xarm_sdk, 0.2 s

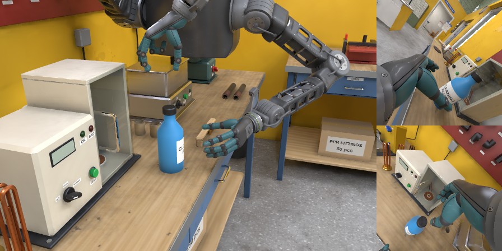R 453 64 1164, 0 0 -100, 32 -95 0, 57, tips 15 10 124, 23 83 126, 6 83 126, -10 40 66. L 413 177 961, 30 -93 -19, -95 -32 3, 96, tips 15 13 123, 21 -105 124, 4 -106 125, -13 -107 122. Base. Camera 1252 409 1373, -87 -30 -40, -32 95 -1
right.set_servo_cartesian([453.3, 64.4, 1164.0, -179.9, 0.3, 18.5])
right.set_gripper_position(509)
right.move_thumb(14.7, 10.5, 124.4)
right.move_index(23.3, 83.1, 125.7)
right.move_middle(5.9, 82.8, 125.7)
right.move_ring(-9.8, 40.2, 65.7)
left.set_servo_cartesian([413.5, 176.9, 960.7, 170.0, -78.7, -61.7])
left.set_gripper_position(850)
left.move_thumb(15.4, 12.6, 122.9)
left.move_index(21.1, -105.4, 124.3)
left.move_middle(3.9, -105.8, 125.4)
left.move_ring(-12.5, -106.6, 121.7)
base.move(0.0, 0.0, 0.0)

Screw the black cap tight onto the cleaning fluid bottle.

right.set_servo_cartesian([453.7, 63.8, 1163.8, -180.0, 0.3, 18.5])
right.set_gripper_position(511)
right.move_thumb(14.5, 10.0, 124.4)
right.move_index(23.3, 83.3, 125.7)
right.move_middle(5.9, 83.0, 125.8)
right.move_ring(-9.9, 41.0, 64.9)
left.set_servo_cartesian([412.8, 178.2, 961.2, 170.0, -78.9, -61.7])
left.move_thumb(15.4, 12.6, 123.2)
left.move_index(20.6, -105.5, 124.6)
left.move_middle(4.0, -106.0, 125.4)
left.move_ring(-12.5, -106.6, 121.8)
base.move(0.0, 0.1, 0.0)
